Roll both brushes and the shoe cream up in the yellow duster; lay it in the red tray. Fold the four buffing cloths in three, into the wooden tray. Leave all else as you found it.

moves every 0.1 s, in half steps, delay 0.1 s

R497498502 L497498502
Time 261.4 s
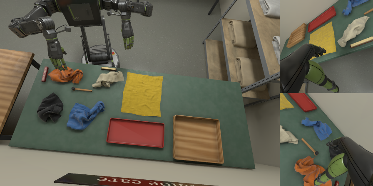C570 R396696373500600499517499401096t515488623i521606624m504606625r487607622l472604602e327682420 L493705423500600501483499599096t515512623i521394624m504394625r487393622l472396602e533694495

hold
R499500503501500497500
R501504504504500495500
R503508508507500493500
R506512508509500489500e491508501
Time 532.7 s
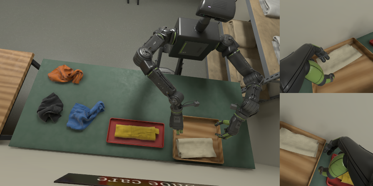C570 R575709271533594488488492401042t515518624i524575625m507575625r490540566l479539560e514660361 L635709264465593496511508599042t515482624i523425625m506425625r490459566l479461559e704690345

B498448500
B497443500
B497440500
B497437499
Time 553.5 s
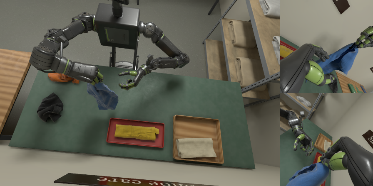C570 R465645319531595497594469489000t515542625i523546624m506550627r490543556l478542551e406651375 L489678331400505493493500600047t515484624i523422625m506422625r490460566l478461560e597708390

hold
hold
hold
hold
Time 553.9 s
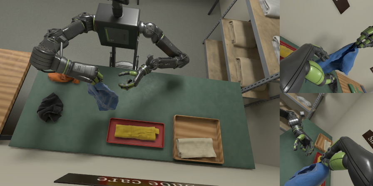C570 R465645319531595497594469489000t515542625i523546624m506550627r490543556l478542551e406651375 L489678331400505493493500600047t515484624i523422625m506422625r490460566l478461560e597708389

hold
hold
hold
hold
hold
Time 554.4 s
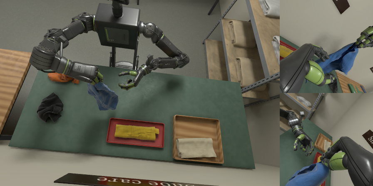C570 R465645319531595497594469489000t515542625i523546624m506550627r490543556l478542551e406651375 L489678331400505493493500600047t515484624i523422625m506422625r490460566l478461560e597708389

hold
hold
hold
hold
hold
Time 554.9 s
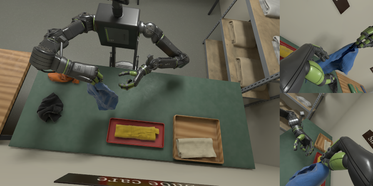C570 R465645319531595497594469489000t515542625i523546624m506550627r490543556l478542551e406651375 L489678331400505493493500600047t515484624i523422625m506422625r490460566l478461560e597708389

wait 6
L486498505500498500500t500495500i500505500m500505500
L475498505500494500500
R497498502 L468496503500490500500t500495500i500505500m500505500
L465494502500488500500t500497500i500502500m500501500
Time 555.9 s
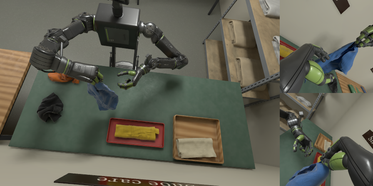C570 R465645319531595497594469489000t515542625i523546624m506550627r490543556l478542551e406650375 L486678332401505490490500600039t515480624i523427625m506426625r490460566l478461560e592712385

L463494503500488500500t501488498i500506499m500505499r500500498l501500498
L462496502500488500500t500496500i500502500m500502500r499500500l501500500
L462496502500492500500t501490498i500506499m500506499r500500498l500500498
L462496502500494500500t499505501i500498501m500499501r500500501l500500501
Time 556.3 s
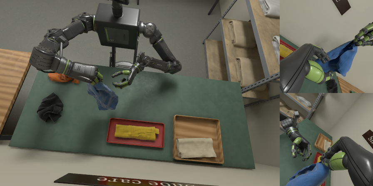C570 R465645319531595497595469489000t515542625i523546624m506550627r490543556l478542551e406650375 L478677331402504482482499598027t516473624i523431625m506430625r490460565l479461559e580718377

L463496499i500498500
L463498496500500500500
L465498495500502500500m500499500
L467496494t500501500
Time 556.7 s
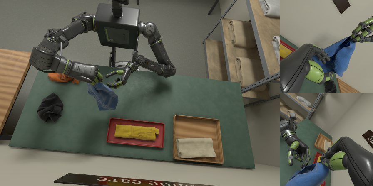C570 R465645319531595497594469489000t515542625i523546624m506550627r490543556l478542551e406650375 L470677330402504480480499598032t515477625i523429625m506429626r490460566l479461560e571720372

L465496492499502498500e472496481
L465496492e472494481
L468496488e470498484
L468498486e468500486
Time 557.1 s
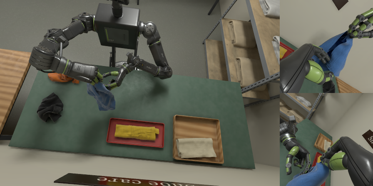C570 R465645319531595497594469489000t515542625i523546624m506550627r490543556l478542551e406650375 L462677328402505481481500598033t515477624i524429625m506429625r490460566l479461560e564719368

L471498486
L473498485
L479496488
L485496493
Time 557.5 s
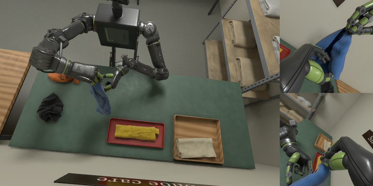C570 R465645319531595497594469489000t515542625i523546624m506550627r490543556l478542551e406650375 L456677324402505481481500598033t515477624i524429625m506429625r490460566l479461560e558719365

L493496497
L498498501
hold
hold
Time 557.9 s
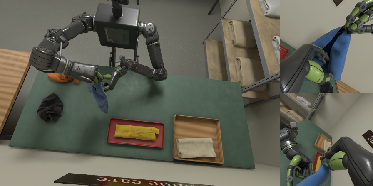C570 R465645319531595497594469489000t515542625i523546624m506550627r490543556l478542551e406650375 L454677323402505481481500598033t515477624i524429625m506429625r490460566l479461560e557719365

hold
hold
L501498502
hold
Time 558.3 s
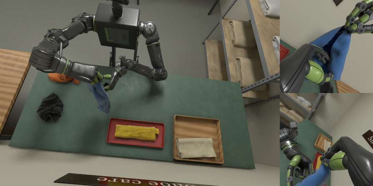C570 R465645319531595497594469489000t515542625i523546624m506550627r490543556l478542551e406650375 L454677323402505481481500598033t515477624i524429625m506429625r490460566l479461560e557719365

hold
hold
hold
hold
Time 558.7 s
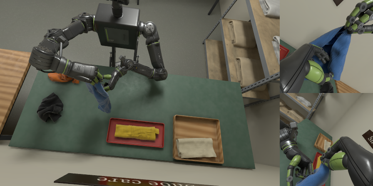C570 R465645319531595497594469489000t515542625i523546624m506550627r490543556l478542551e406650375 L455677323402505481481500598033t515477624i524429625m506429625r490460566l479461560e557719365

hold
hold
hold
hold
